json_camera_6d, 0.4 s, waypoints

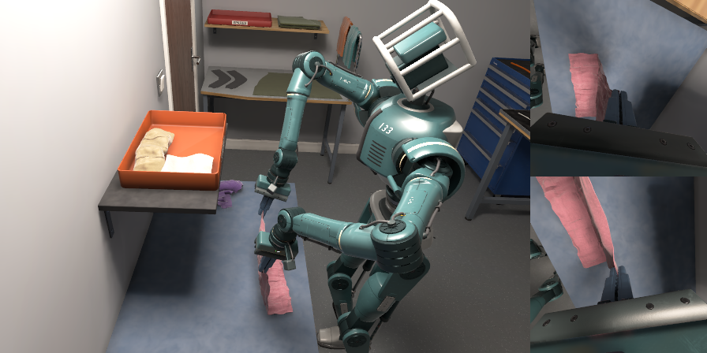R -9 119 1309, -35 84 42, -94 -31 -17, 2. L -4 259 1100, -35 72 60, -94 -26 -23, 2. Base. Camera 1028, 6 -83 -56
{"right": {"position": [-0.009, 0.119, 1.309], "rotation": [0.018, 0.452, -0.892, -0.936, -0.306, -0.174], "gripper": 0.002}, "left": {"position": [-0.004, 0.259, 1.100], "rotation": [0.009, 0.642, -0.767, -0.936, -0.264, -0.233], "gripper": 0.002}, "base": [0.000, 0.000, 0.000]}

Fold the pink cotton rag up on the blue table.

{"right": {"position": [-0.042, 0.140, 1.322], "rotation": [0.017, 0.451, -0.892, -0.918, -0.348, -0.193], "gripper": 0.001}, "left": {"position": [-0.036, 0.281, 1.114], "rotation": [0.006, 0.637, -0.771, -0.915, -0.307, -0.260], "gripper": 0.000}, "base": [0.000, 0.000, 0.000]}
